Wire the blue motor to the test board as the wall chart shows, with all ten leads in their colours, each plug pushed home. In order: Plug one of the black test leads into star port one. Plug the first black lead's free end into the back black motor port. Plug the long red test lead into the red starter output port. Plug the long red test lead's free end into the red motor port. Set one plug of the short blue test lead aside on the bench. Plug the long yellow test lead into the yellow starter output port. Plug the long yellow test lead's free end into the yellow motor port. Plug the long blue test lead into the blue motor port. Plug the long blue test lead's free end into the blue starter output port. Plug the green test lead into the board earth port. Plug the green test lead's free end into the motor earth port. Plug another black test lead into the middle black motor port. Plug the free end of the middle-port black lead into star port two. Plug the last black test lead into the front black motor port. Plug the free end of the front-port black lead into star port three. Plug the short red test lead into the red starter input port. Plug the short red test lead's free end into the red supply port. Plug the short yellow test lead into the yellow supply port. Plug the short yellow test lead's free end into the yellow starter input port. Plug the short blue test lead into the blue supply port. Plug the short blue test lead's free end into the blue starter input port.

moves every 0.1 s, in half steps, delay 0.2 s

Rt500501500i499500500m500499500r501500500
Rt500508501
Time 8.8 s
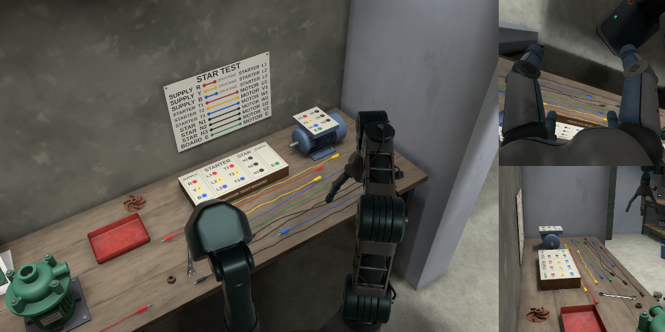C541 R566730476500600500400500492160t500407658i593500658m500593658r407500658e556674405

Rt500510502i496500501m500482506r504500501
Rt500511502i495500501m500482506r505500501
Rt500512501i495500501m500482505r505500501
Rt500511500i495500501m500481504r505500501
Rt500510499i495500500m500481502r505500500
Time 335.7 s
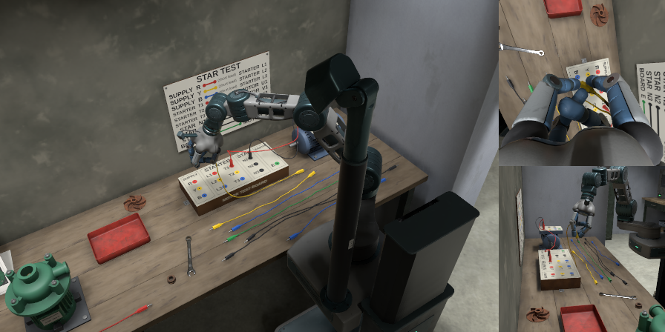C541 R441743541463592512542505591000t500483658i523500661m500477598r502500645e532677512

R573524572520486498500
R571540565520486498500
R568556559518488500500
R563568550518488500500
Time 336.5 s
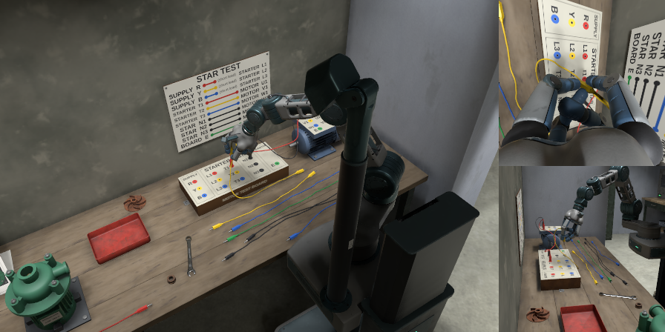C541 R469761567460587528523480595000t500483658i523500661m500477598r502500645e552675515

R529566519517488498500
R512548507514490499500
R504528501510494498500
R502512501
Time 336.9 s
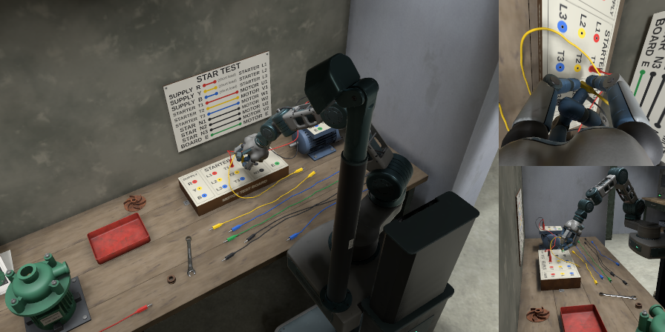C541 R477776573457583535514467594000t500483658i523500661m500477598r502500645e554679516

hold
R500500500502500501500
hold
hold
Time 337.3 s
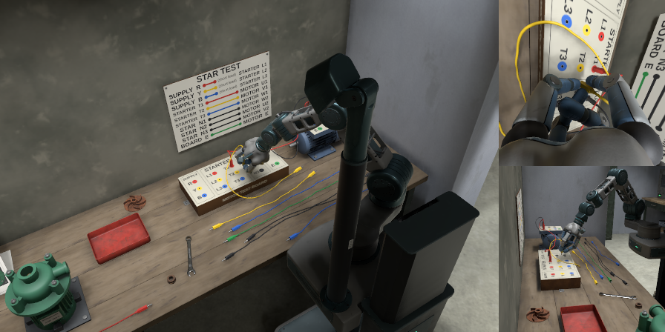C541 R478779573457582537512464593000t500483658i523500661m500477598r502500645e552681516

hold
hold
hold
hold
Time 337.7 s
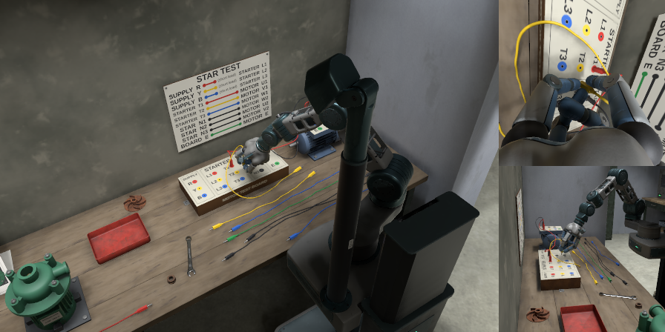C541 R478779573457582538512464592000t500483658i523500661m500477598r502500645e552681516

hold
hold
hold
hold
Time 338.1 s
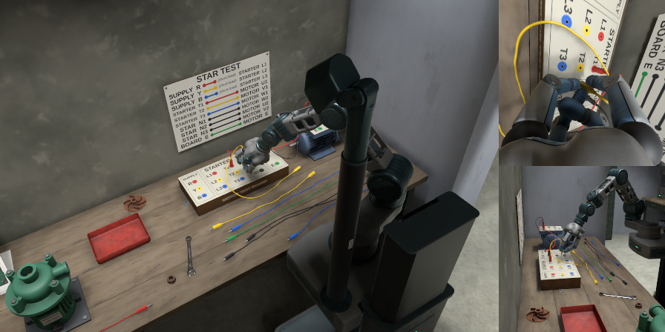C541 R478779573457582538512464592000t500483658i523500661m500477598r502500645e552681516

hold
hold
R489504501496500499500
R476508501494500498500
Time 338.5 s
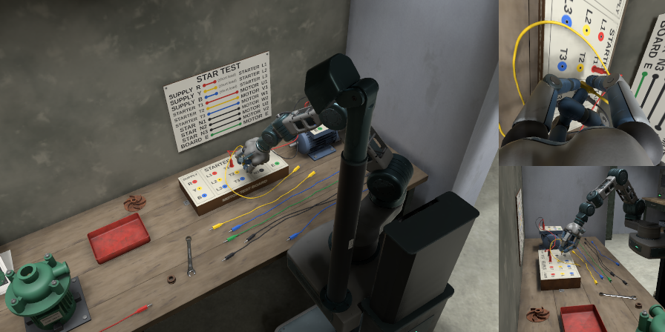C541 R478779573457582538512464592000t500483658i523500661m500477598r502500645e552681516

R463512503491500498500
R461516504490500497500
R474518507
R488516505497500500500
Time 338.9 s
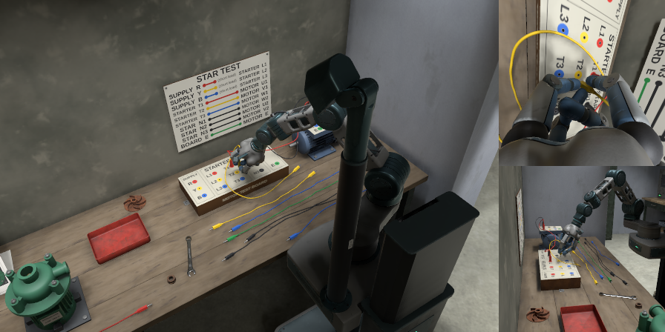C541 R472781573458585533512469594000t500483658i523500661m500477598r502500645e549682519

R499512504
R501508506
R499508504
R500508503
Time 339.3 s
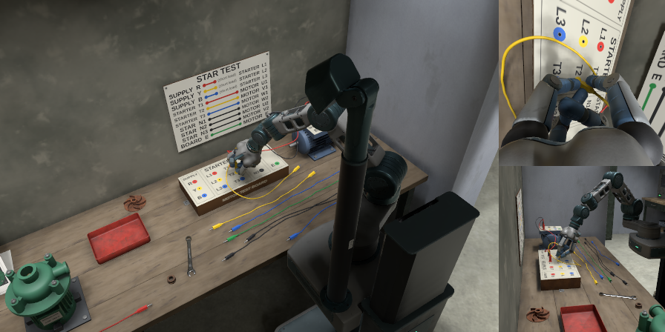C541 R470784574459586531511471595000t500483658i523500661m500477598r502500645e545685522

R502508501
R500508500
hold
hold
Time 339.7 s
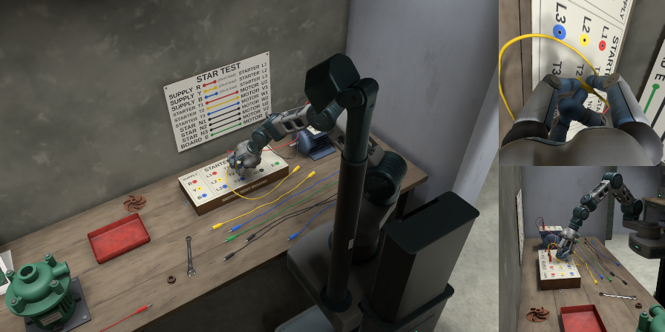C541 R470786575459585531511471595000t500483658i523500661m500477598r502500645e544686522

hold
R500504503500494500500
R500504503500486500500
R502504504500480500500
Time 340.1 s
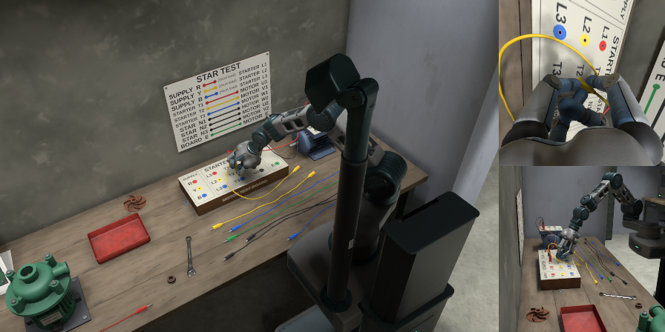C541 R470786575458585531511471595000t500483658i523500661m500477598r502500645e544686522

R502504504498476499500
R502506504498478499500
R500506503500484500500
R500506500500502500500
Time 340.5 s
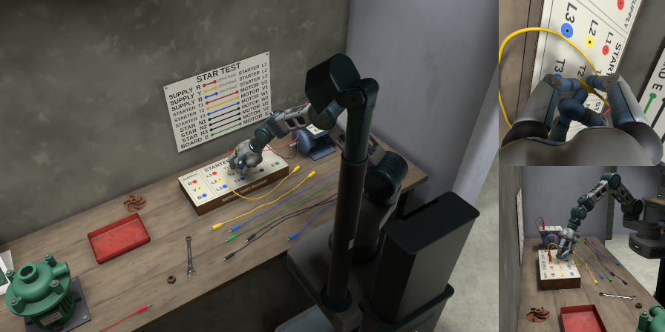C541 R470786575454586525497471596000t500483658i523500661m500477598r502500645e546687525

R500506497500520500500
R498506496500528500500
R498506493498532499500e482504477
R498508496500534497500
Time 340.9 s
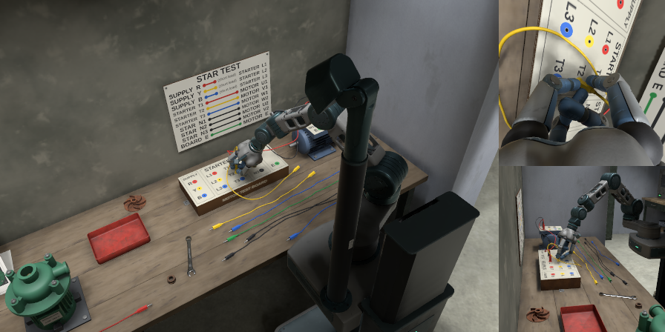C541 R470786575455585527502471596000t500483658i524500661m500477598r502500645e546687525

R498508496501532498500
R498508496500524500500
R500504497500514500500
R500504500501496498500
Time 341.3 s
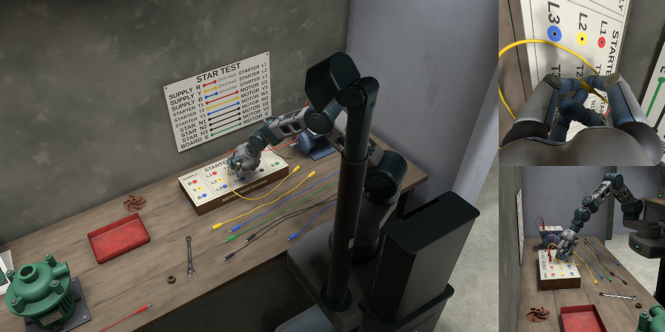C541 R469787575463585536523471593000t500483658i524500661m500477598r502500645e542687521

R500504503501480498500
R502502504498476499500
R502502504500480500500
R500502503500488500500
